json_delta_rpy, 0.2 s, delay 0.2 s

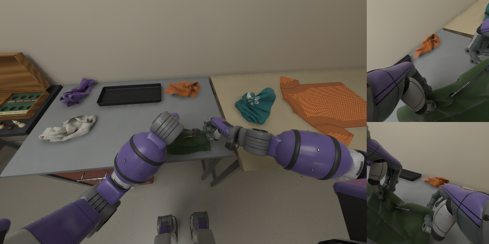R 411 -130 860, 13 45 -88, 97 12 21, 0, tips 17 37 107, 21 50 108, 6 45 63, -10 43 56. L 424 6 873, 0 0 -100, -100 0 0, 9, tips 15 -22 125, 22 -47 124, 4 -46 125, -12 -47 122. Base. Head -5 55. Camera 142 -6 1343, 57 -5 -82, -9 -100 0

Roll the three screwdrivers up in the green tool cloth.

{"right": {"position": {"x": 3.5, "y": -0.2, "z": 8.3}, "rotation": {"roll": -0.2, "pitch": 0.4, "yaw": 0.0}}, "left": {"position": {"x": 3.4, "y": -0.3, "z": 7.9}, "rotation": {"roll": -0.1, "pitch": -0.9, "yaw": 0.0}, "grip": 0.00}}
